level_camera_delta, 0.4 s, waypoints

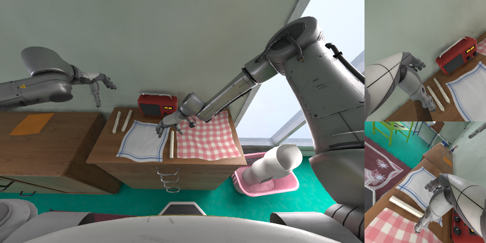R -63 561 366, 0 100 -3, -100 0 -3, 104, tips 9 -10 133, 25 112 135, 6 113 135, -11 113 131. L -356 365 457, -1 100 6, -14 6 -99, 104, tips 9 10 133, 25 -112 135, 7 -113 135, -11 -113 131. Base. Head 0 50. Camera 1529, 0 78 63, 100 0 0

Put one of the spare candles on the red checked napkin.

R500500500t500500500i500500500m500500500r500500500 L488581492499513502500t500500500 B500500500
